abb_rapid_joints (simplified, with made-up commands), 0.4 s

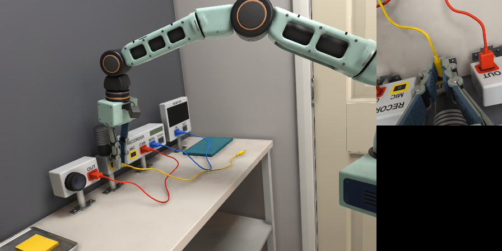R joints -36 54 7 51 -10 64 21, 595 434 101, 19 8 -98, -38 93 0, 10. Torso joints 330. Camera -177 712 360, 80 -55 -23, -59 -80 -13
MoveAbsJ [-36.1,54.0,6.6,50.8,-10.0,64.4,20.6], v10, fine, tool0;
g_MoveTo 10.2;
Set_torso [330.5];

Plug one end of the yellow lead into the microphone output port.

MoveAbsJ [-36.1,58.4,6.5,42.9,-10.0,67.2,19.6], v80, fine, tool0;
g_MoveTo 0.0;
